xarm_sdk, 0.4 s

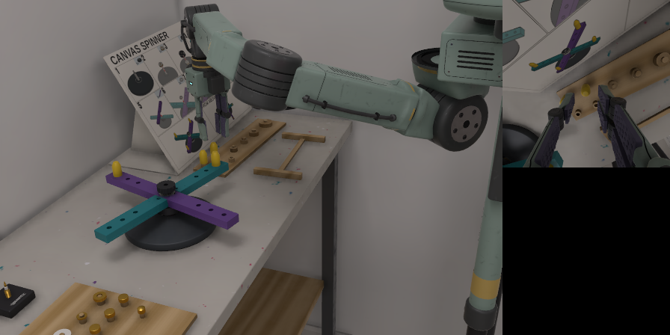R 730 14 81, 0 0 -100, -48 -88 0, 36. Camera 37 1022 595, 45 -77 -45, -87 -48 -5
arm.set_servo_cartesian([730.1, 13.6, 80.7, 179.9, 0.2, -28.7])
arm.set_gripper_position(254)

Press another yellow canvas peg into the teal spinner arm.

arm.set_servo_cartesian([731.5, 13.5, 63.3, 179.8, 0.1, -28.9])
